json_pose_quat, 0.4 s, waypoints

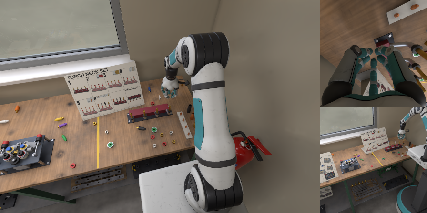R 637 -40 970, 1 0 -100, -23 97 0, 19, tips 0 -18 147, 17 -6 147, 10 14 147, -10 14 147, -17 -6 146. Base. Camera 15 170 1702, 59 -14 -80, -23 -97 0
{"arm": {"position": [0.637, -0.040, 0.970], "rotation": [0.004, -0.114, 0.993, 0.000], "gripper": 0.019, "thumb": [0.000, -0.018, 0.147], "index": [0.017, -0.006, 0.147], "middle": [0.010, 0.014, 0.147], "ring": [-0.010, 0.014, 0.147], "little": [-0.017, -0.006, 0.146]}, "base": [0.000, 0.000, 0.000]}

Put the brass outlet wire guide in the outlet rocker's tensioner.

{"arm": {"position": [0.751, -0.144, 0.952], "rotation": [0.030, -0.042, 0.999, -0.018], "gripper": 0.020, "middle": [0.011, 0.014, 0.147], "ring": [-0.010, 0.015, 0.147]}}
